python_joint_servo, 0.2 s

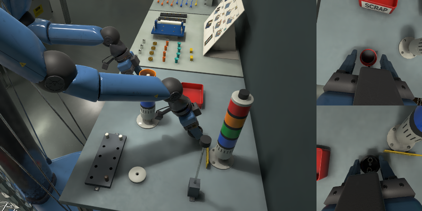R joints -23 29 45 -6 -45 12, 646 8 859, 47 12 -88, 25 -97 0, 55. L joints 4 -21 110 4 -60 -8, 407 227 886, 48 -2 -88, -4 -100 0, 68. Torso joints 815. Base. Camera 544 -560 1503, -5 72 -69, 100 9 2
right.servo_j([-0.403, 0.501, 0.789, -0.104, -0.792, 0.205])
right.gripper.move(0.055)
left.servo_j([0.075, -0.369, 1.913, 0.067, -1.045, -0.137])
left.gripper.move(0.068)
torso.move(0.815)
base.move(0.000, 0.000, 0.000)

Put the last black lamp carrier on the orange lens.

right.servo_j([-0.383, 0.449, 0.965, -0.009, -0.908, 0.014])
right.gripper.move(0.049)
